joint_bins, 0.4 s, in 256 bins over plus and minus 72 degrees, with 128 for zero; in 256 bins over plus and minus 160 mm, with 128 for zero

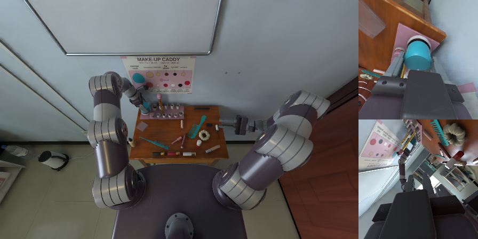R joints 43 40 36 89 -121 -86 140, 381 -229 933, 24 95 -20, -63 0 -78, 23. L joints 13 63 2 72 25 45 75, 579 237 828, 9 -29 -95, 96 28 0, 69. Torso joints 680. Base. Head 0 57. Camera 13 0 1543, 54 0 -84, 0 -100 0

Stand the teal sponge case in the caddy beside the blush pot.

128 128 128 128 128 128 128 64 128 129 128 127 128 127 127 182 128 128 128 128 128 128
